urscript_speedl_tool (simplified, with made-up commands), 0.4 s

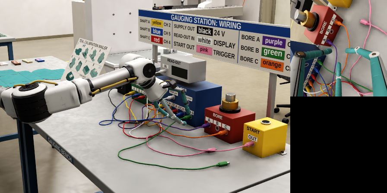R 133 504 1434, 60 73 32, -65 68 -34, 44, tips 0 -28 200, 25 14 200, -24 14 199. Base. Camera 1447, 0 28 96, 100 1 0

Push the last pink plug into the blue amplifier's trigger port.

speedl(in_tool([0.204, 0.032, 0.041, -0.18, 0.04, 0.06]), a=5)
rq_move(192)
set_thumb([0.000, 0.000, 0.000])
set_index([0.000, 0.000, 0.000])
set_middle([0.000, 0.000, 0.000])
set_base([0.000, 0.000, 0.000])
